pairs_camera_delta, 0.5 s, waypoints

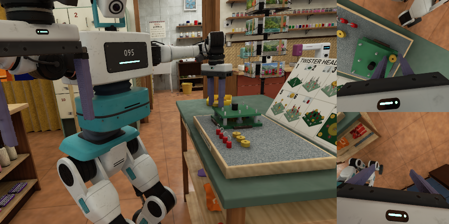R -201 21 382, 6 96 28, -57 26 -78, 128. L 204 -37 923, 6 96 28, -60 -19 78, 42. Base. Camera 333, -6 -96 -28

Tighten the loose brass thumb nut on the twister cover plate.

R: position x=+0 y=+0 z=+0 | L: position x=+0 y=+0 z=+0 rotation rx=-4.0 ry=-65.2 rz=-18.8 | base forward=+0 left=+0 turn_left=+0.0
